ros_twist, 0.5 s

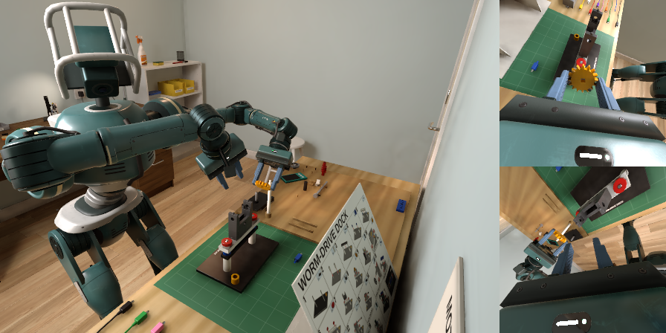R 456 50 272, -5 51 -86, -42 -79 -44, 38. L 461 220 184, 5 -76 -65, -99 -12 6, 51. Base. Camera 859 -525 637, -47 77 -42, 85 53 3

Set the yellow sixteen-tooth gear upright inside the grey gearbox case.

right_twist: {linear: {x: -0.051, y: 0.153, z: -0.020}, angular: {x: 0.23, y: -0.21, z: 0.79}}
right_gripper: {position: 0.038}
left_twist: {linear: {x: -0.094, y: -0.063, z: 0.037}, angular: {x: -0.16, y: -0.11, z: -0.22}}
left_gripper: {position: 0.041}
cmd_vel: {linear: {x: 0.000, y: 0.000}, angular: {z: 0.000}}
